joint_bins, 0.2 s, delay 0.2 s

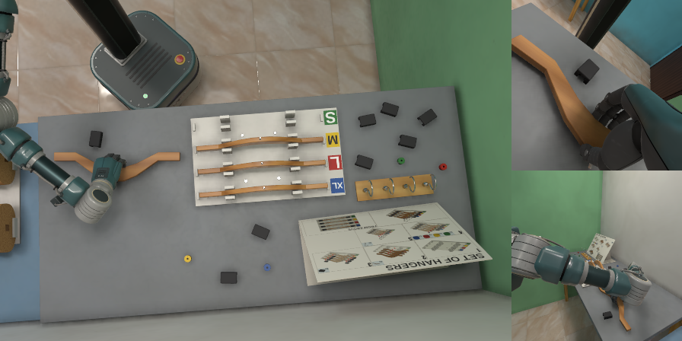R joints 48 57 -57 64 98 -103 -131, 441 -388 808, -2 -2 -100, -70 72 0, 35, tips 17 23 124, 20 73 125, 4 72 125, -12 72 122, -27 70 110. Torso joints 709. Base. Camera 879 -219 2119, -9 10 -99, 75 66 -1

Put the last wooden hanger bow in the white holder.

135 127 127 162 113 138 163 53 128 128 128 128 128 128 128 128 128 128 128 128 128 128 128 129 128 128 128
